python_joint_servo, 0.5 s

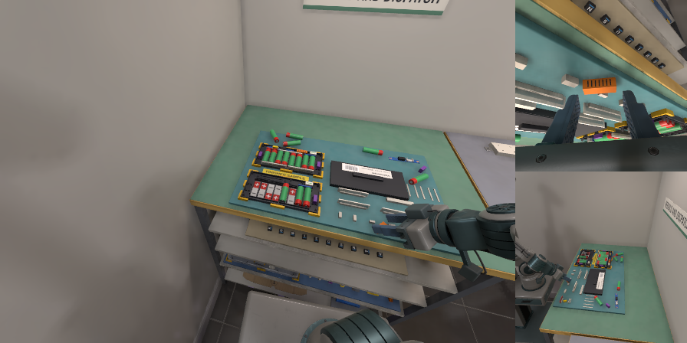R joints -29 -24 -65 143 25 42 84, 338 -97 41, 46 43 -78, -68 73 0, 46. Torso joints 303. Base. Camera 3 165 516, 69 13 -72, 18 -98 0
arm.servo_j([-0.514, -0.411, -1.135, 2.488, 0.440, 0.735, 1.459])
arm.gripper.move(0.046)
torso.move(0.303)
base.move(0.000, 0.000, 0.000)

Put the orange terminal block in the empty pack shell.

arm.servo_j([-0.547, -0.403, -1.181, 2.502, 0.461, 0.713, 1.431])
